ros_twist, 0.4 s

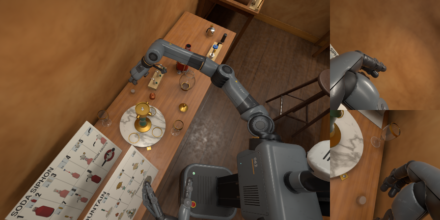R 653 -499 186, 4 -35 -94, 76 62 -20, 50, tips 17 14 124, 27 80 124, 6 80 125, -13 40 67. L 476 54 496, 20 -98 7, -98 -20 -2, 96, tips 17 13 122, 29 -106 123, 6 -107 125, -18 -107 121. Base. Camera 537 85 1012, -5 -44 -90, -99 -10 10

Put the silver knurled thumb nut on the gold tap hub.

right_twist: {linear: {x: 0.033, y: -0.028, z: -0.113}, angular: {x: 0.48, y: -0.07, z: -0.99}}
right_gripper: {position: 0.049}
right_thumb: {thumb_x: 0.000, thumb_y: 0.000, thumb_z: 0.000}
right_index: {index_x: 0.000, index_y: 0.000, index_z: 0.000}
right_middle: {middle_x: 0.000, middle_y: 0.000, middle_z: 0.000}
right_ring: {ring_x: 0.000, ring_y: 0.000, ring_z: 0.000}
left_twist: {linear: {x: 0.000, y: 0.000, z: 0.000}, angular: {x: 0.00, y: 0.00, z: 0.00}}
left_gripper: {position: 0.096}
left_thumb: {thumb_x: 0.000, thumb_y: 0.000, thumb_z: 0.000}
left_index: {index_x: 0.000, index_y: 0.000, index_z: 0.000}
left_middle: {middle_x: 0.000, middle_y: 0.000, middle_z: 0.000}
left_ring: {ring_x: 0.000, ring_y: 0.000, ring_z: 0.000}
cmd_vel: {linear: {x: 0.000, y: 0.000}, angular: {z: 0.000}}
